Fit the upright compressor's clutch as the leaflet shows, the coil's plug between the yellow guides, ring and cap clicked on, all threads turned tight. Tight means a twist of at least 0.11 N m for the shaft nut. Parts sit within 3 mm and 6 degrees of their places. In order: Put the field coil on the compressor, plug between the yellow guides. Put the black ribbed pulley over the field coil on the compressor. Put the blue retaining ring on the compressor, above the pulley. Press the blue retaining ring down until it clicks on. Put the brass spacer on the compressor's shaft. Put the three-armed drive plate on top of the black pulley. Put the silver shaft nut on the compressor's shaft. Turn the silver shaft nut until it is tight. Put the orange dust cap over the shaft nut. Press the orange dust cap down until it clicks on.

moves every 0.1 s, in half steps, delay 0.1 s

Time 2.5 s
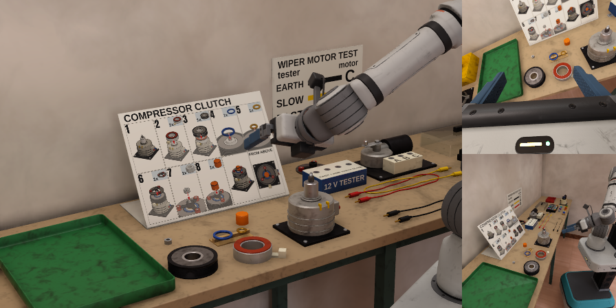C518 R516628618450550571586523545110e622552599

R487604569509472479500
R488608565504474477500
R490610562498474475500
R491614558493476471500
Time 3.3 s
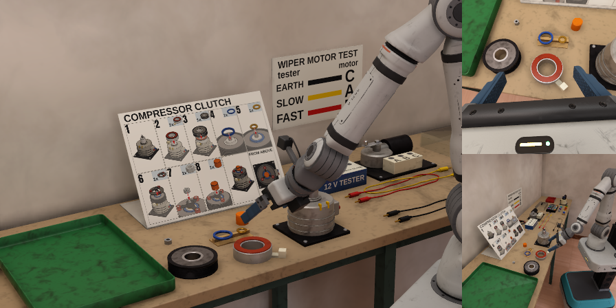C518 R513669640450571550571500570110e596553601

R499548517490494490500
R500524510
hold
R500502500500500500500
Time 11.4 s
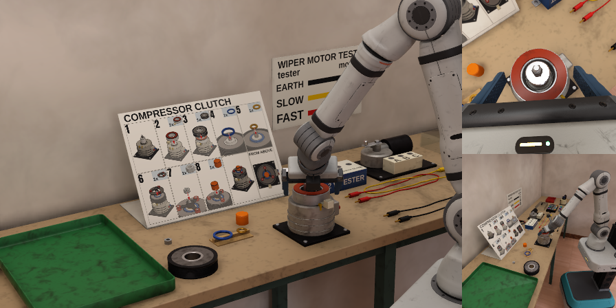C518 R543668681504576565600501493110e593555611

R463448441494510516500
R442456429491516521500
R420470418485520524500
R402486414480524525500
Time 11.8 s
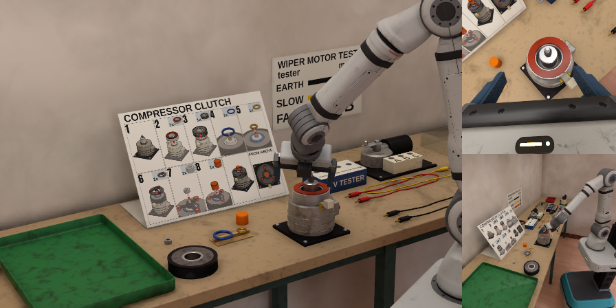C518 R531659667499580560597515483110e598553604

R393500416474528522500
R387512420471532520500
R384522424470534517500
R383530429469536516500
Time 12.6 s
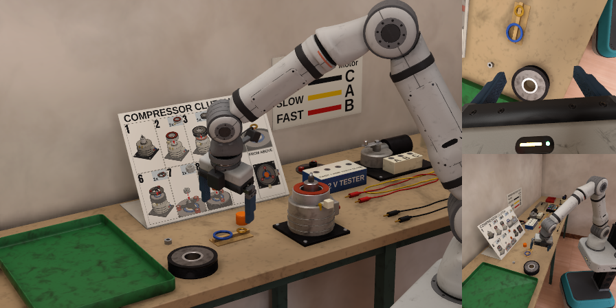C518 R487667639500597525573517434110e563567608

R404566472466538506500
R427560484473532504500
R451550496480524502500
R473534501489514501500
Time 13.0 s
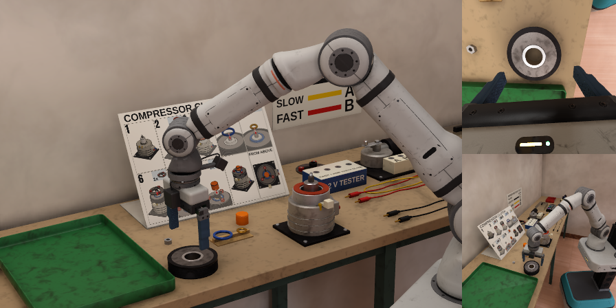C518 R468680633501600503553502415110e548580613

R490518502494506501500
hold
R502502501
hold
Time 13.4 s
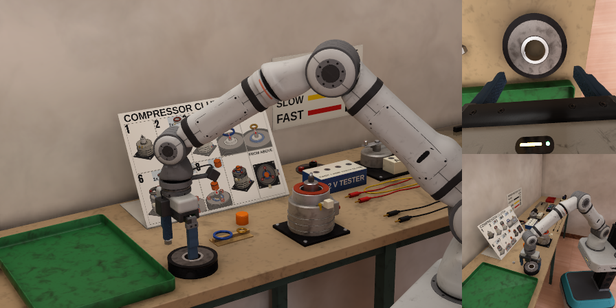C518 R467682634500600500551500414110e546582614

hold
hold
R500510500
R496522502
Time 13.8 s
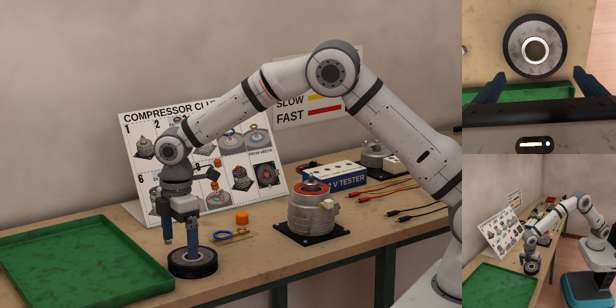C518 R467683634500600500551500414110e546582614

R495538503499500502500
R496548505
R500548503
R503540503
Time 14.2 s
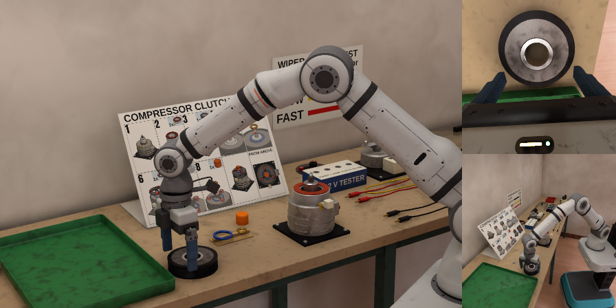C518 R466693634500600499551500414110e542586615

R509524505
R514512509
R515504510
R515502510
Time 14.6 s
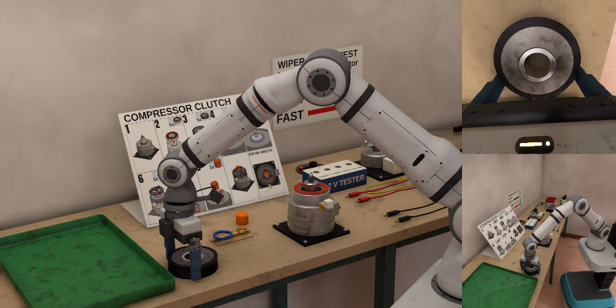C518 R468696636500600500551500414110e542586616

R513500506
R509498505
hold
hold
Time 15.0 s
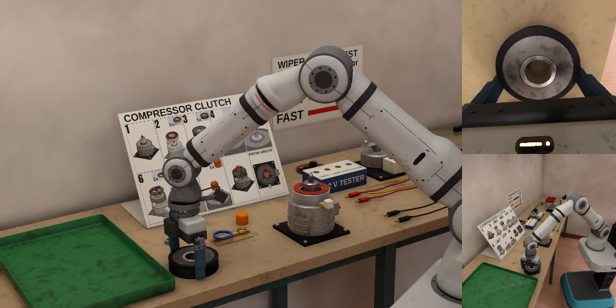C518 R470696637500600500551500414110e543585616

hold
R500498500500500500490
R500498500500500500490
R500500500500500500490
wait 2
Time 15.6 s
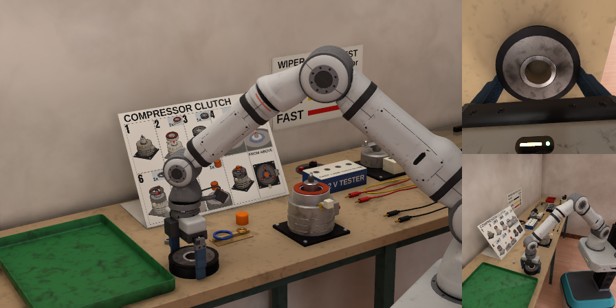C518 R470696637499600500551500414110e543585616

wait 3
R500494500
R502486501
R509470505500502500500
R518450513500504500500
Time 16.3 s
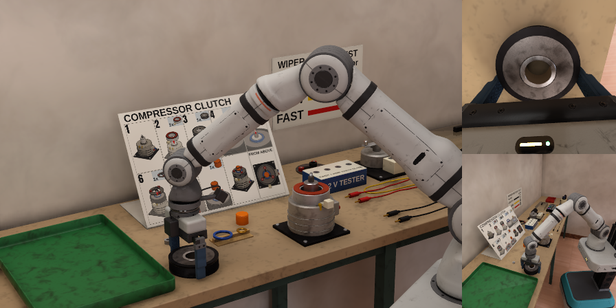C518 R471693637499600500550500413110e544584616

R533434522501508498500
R549418535501512498500
R565412546500516500500
R579412552500520500500
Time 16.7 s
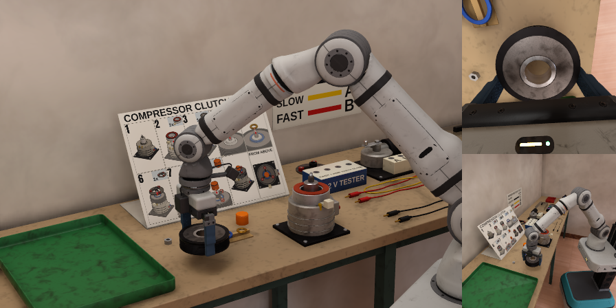C518 R482678645499600499541500409110e555574618

R586418556501520498500
R588422557501520498500
R592428561500520500500
R595436564500520500500
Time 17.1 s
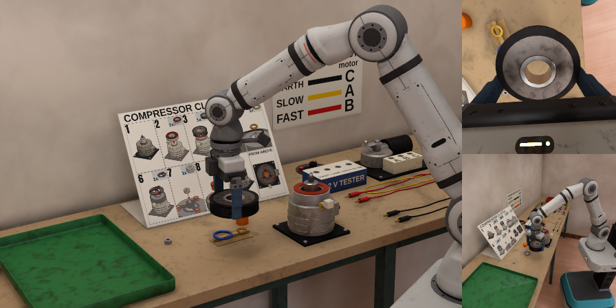C518 R498665656499600500529500404110e572564619

R599444566501520498500
R600450567500522497500
R603460570500522497500
R604472568501520498500
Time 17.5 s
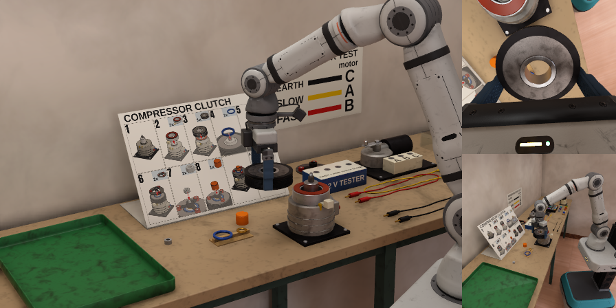C518 R519655669499600499514500401110e586558619

R598486563501518498500
R586500556500516500500
R565516541501512498500
R545526527501508498500
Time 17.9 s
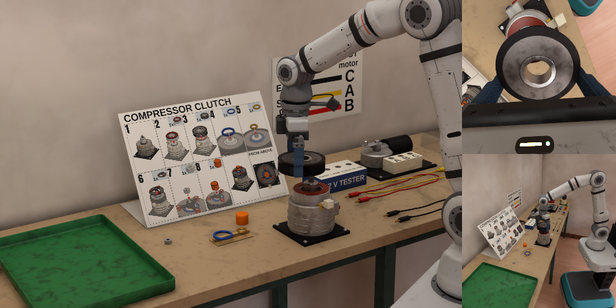C518 R537657681499600500502500400110e594557620

R523528514
R509526505
R502516501
R500504500
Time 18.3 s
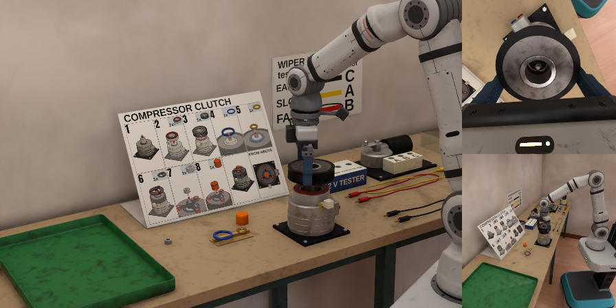C518 R539662682499600500501500400110e593557622

hold
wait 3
R501498498500500497500
R501504498
R501516498
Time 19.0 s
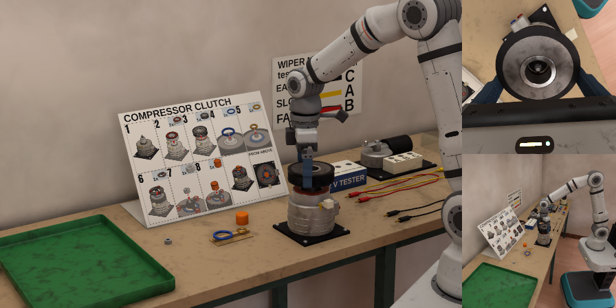C518 R539663682500600500501500400110e592558623

R503524500
R503528500
R501526498
R501522498
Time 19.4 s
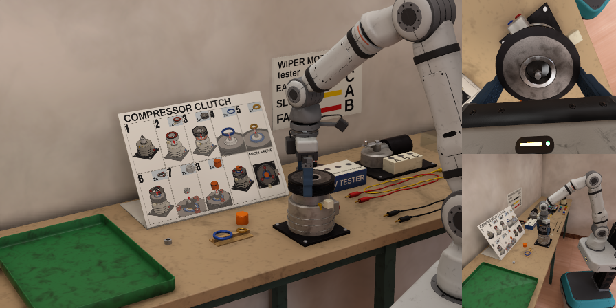C518 R539671682500600500501500400110e590559625

R501518498
R501512498
R501504498
R501500498
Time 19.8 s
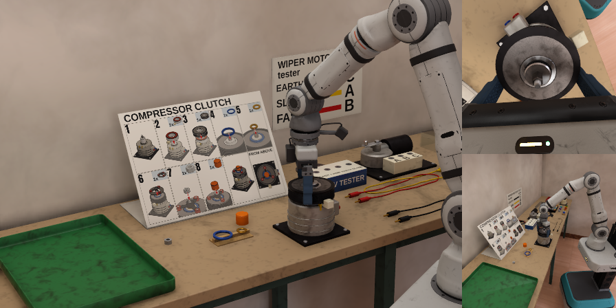C518 R539673682500600500502500400110e589560627

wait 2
R501506498500502500510
R501504498
hold
R501502498
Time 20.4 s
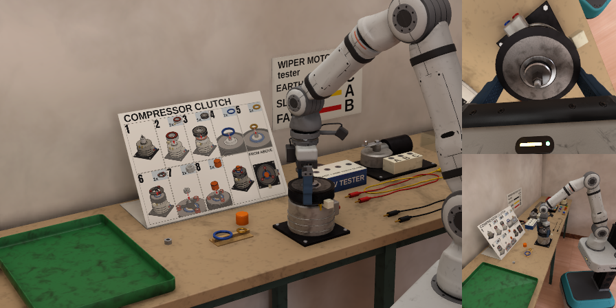C518 R539673682500600500501500400110e589560627

R500498500
R496498499
R493494499
R490492500
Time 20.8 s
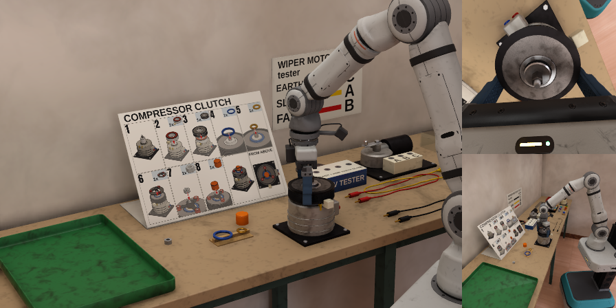C518 R538673682500600500501500400110e588560627

R487482500500498500500
R486470499501496498500
R483456496507486498500
R475446492517472496500
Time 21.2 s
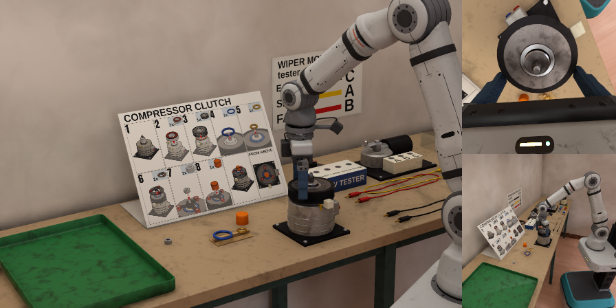C518 R536667682500600502505502400110e589559624

R462448487526454490500
R445458478536438485500
R429478473539426481500
R417496468539418478500
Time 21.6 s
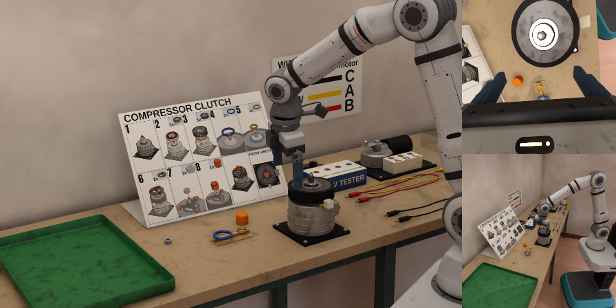C518 R525659678504596526546522414110e588557616

R413516464539416475500
R411530463537414474500
R413546461534414471500
R416558464532414467500
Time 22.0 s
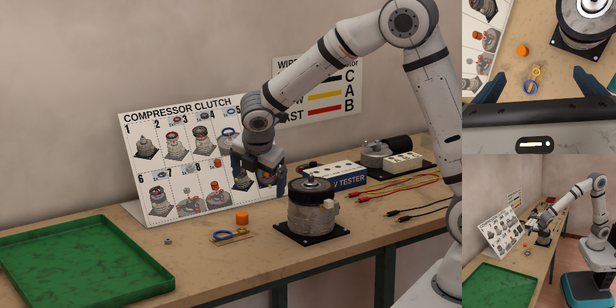C518 R507664670498585552590524464110e577560612

R425566469530420467500
R436570473524428471500
R456564481518444476500
R472550490511462483500
